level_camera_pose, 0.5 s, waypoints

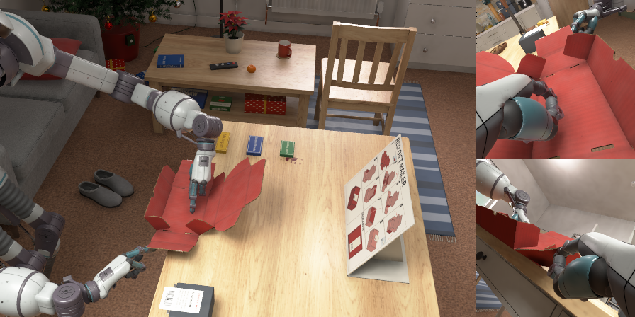R -276 1408 1106, 64 64 43, 52 -77 37, 0, tips 44 96 117, 40 135 150, 7 50 80. L -124 1384 1432, -11 99 -7, -9 6 99, 0, tips 44 -95 117, 40 -136 150, 7 -50 80. Base. Camera 2161, 1 64 76, 100 -2 0
R431852527564564543552423537000t500500500i500500500m500500500 L469846608489599493491506599000t500500500i500500500m500500500 B500500500

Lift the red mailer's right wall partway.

R432834539553577535564437544000t500500501i499502499 L469850609489599501491498600000t501499500i496519505
